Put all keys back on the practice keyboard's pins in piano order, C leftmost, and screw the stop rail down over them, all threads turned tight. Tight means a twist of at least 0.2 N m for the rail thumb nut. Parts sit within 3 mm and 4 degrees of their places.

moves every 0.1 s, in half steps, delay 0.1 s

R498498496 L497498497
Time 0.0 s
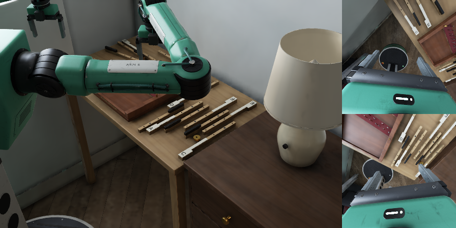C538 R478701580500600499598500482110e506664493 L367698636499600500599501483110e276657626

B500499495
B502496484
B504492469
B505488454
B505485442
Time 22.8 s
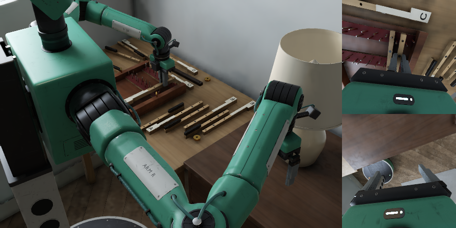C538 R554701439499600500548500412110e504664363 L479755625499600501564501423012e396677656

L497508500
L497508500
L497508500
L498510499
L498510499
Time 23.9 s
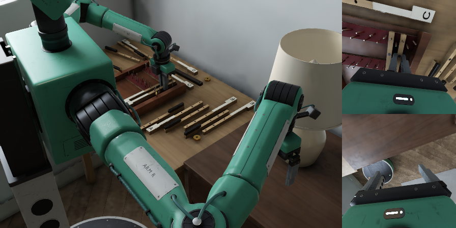C538 R554701439499600500548500412110e504664363 L479760625499600501564501423012e396678656

hold
L497498500
hold
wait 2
L499488502
L500474500
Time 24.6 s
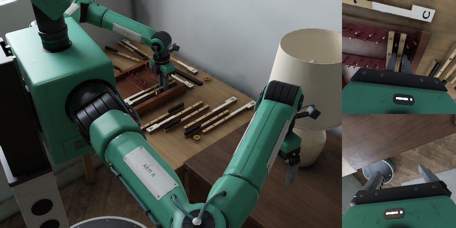C538 R554701439499600500548500412110e504664363 L479760625499600501563501423019e396678656

L504456493
L512446482
L534458458e548490498
L557480430e582500492
L573492410
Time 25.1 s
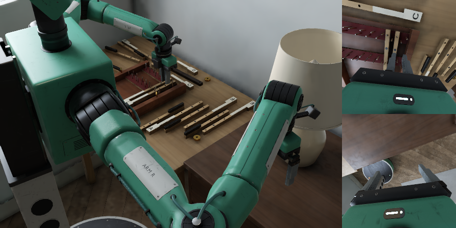C538 R554701439499600500548500412110e504665363 L484750618499600501563501423019e405676655

L581496401
L582500396
L582498396
L583498398498502499500
L582498399
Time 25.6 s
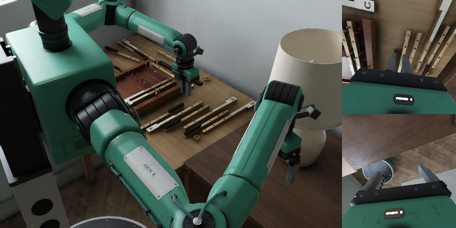C538 R554701439499600499548500412110e504664363 L505749594499600501563502423019e431680647

L583498398e608506431
L578500404
L563508422
L543518444
L523524472
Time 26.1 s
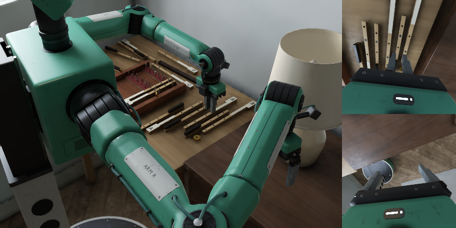C538 R554701439499600500548500412110e504664363 L527751566498600501563502422019e460683626

L508524491
L497514500
L497504500
hold
hold
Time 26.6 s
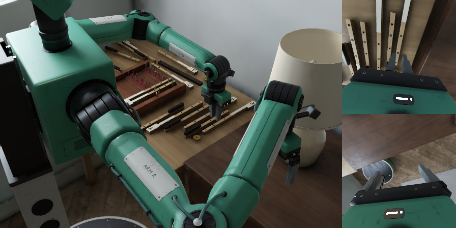C538 R554701439499600500548500412110e504664363 L529755563499600501563501422019e461685624

hold
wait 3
L496498502
hold
hold
hold
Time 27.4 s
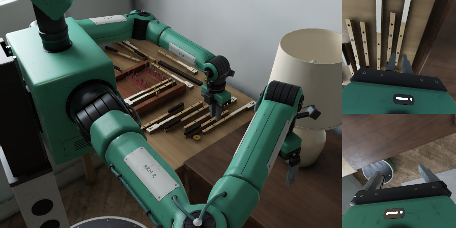C538 R554701439499600500548500412110e504664363 L529755564499600501563501422019e461685624

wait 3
L497508503500500500503
L496520505
L496530505
L497534503
L496532502
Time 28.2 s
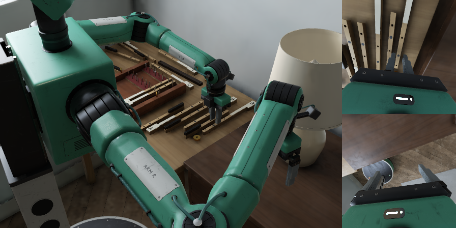C538 R554701439499600500548500412110e504664363 L529760564499600501563501422022e460687624

L497524500
L497516500
L497508500
L497502500
hold
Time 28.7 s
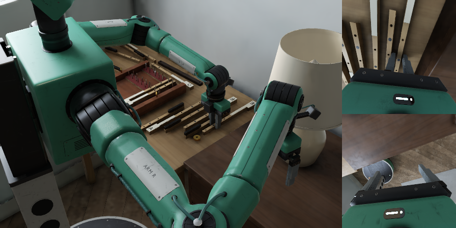C538 R554701439499600500548500412110e504664363 L529765564499600501563501422022e460690623

hold
L497498500500500500479
hold
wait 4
L499490502
L499476502
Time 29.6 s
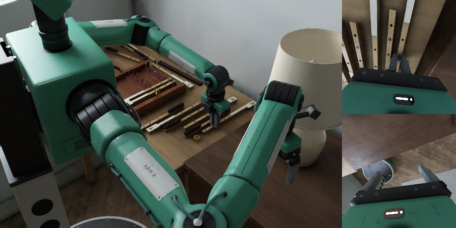C538 R554701439499600500548500412110e504664363 L529765564499600501563501422012e460690623

L495448503500494500500
L490422510500486500500
L477414525500462500500
L466422539500436500500
L456452551500418500500
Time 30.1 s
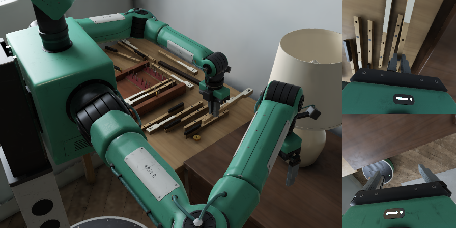C538 R554701439499600500548500412110e504664363 L527751567499600501573501432012e458683627

L449476559500406500500
L448492561500400500500
L448498558500400500500
L448500558500402500500
L448498561500402500500
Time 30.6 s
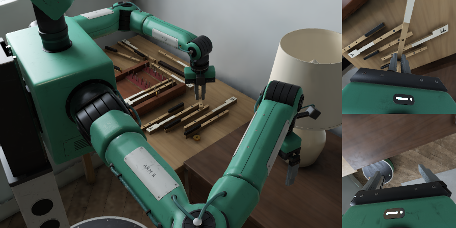C538 R554701439499600500548500412110e504664363 L514744582500600500599500512012e442683640

L448498561500400500500
L448498561500400500500
L448500561500400500500
L449500559502400501500
L448498561500400503500e434494521
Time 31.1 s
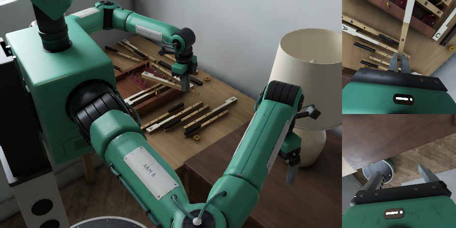C538 R554701439499600500548500412110e504664363 L501744598500600500549500587012e423685649

L448498558499402502500
L448498558502402501500
L450502558502406501500
L459508547502422501500
L469518534499442502500
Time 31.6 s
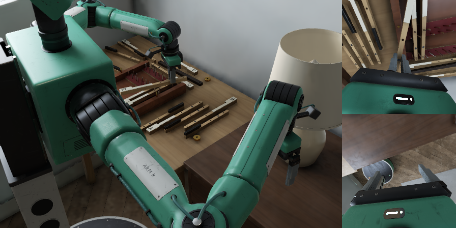C538 R554701439499600500548500412110e504664363 L486744616500600501454499589012e401684654

L482524519500468500500
L492524506500488500500
L497514500
hold
hold
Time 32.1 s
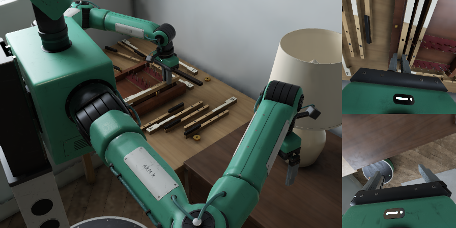C538 R554701439499600500548500412110e504665363 L483750619499600500436499577012e398685654

hold
hold
hold
L498498499
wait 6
L498500499
L500506500
L499508502502500501500
L499506502
L498506499501500498500
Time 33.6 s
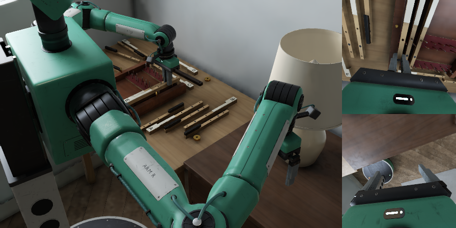C538 R554701439499600500548500412110e504665363 L484751619499600501437499577012e399686654

L498508499
L497508500
L497508500
L497510500
L497510500
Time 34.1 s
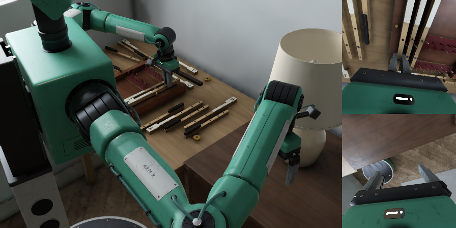C538 R554701439499600500548500412110e504665363 L484753619500600502437498577012e399687654

L497510500
L498508499
L498506499
hold
hold
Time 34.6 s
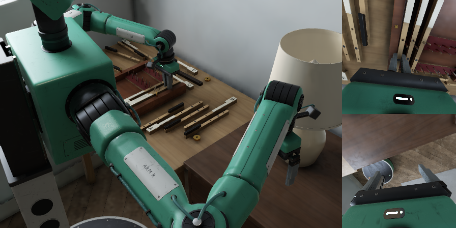C538 R554701439499600500548500412110e504665363 L484756619499600501437498577012e399688653

L499500502500500500511
hold
L498500499
hold
hold
L498490499
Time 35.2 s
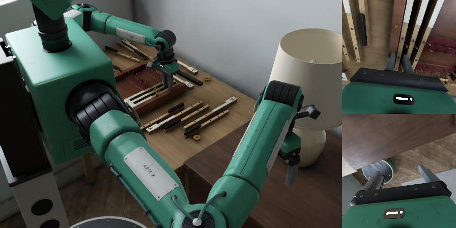C538 R554701439499600500548500412110e504665363 L484756619499600501437498577022e399688653

L498480499
L503468497
L507464488e517486501
L528476466e545496495
L548490444e573510487
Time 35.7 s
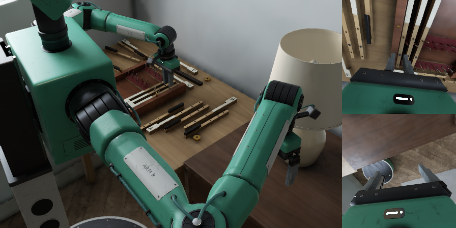C538 R554701439499600500548500412110e504664363 L485750618499600501437498577023e400686654

L566498422
L576498413
L579498409
L574500416
L558510431
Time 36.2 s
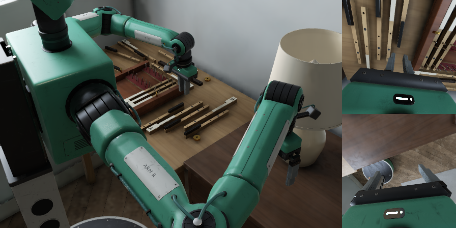C538 R554701439499600499548500412110e504664363 L503749598499600502437498577023e425691646

L538522453
L516526477
L504520493
L498510499
hold
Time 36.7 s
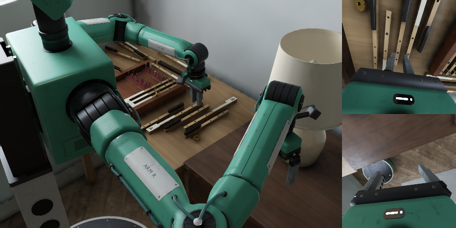C538 R554701439499600500548500412110e504664363 L512754586499600502437498577023e437695639

hold
hold
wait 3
L497500503
hold
hold
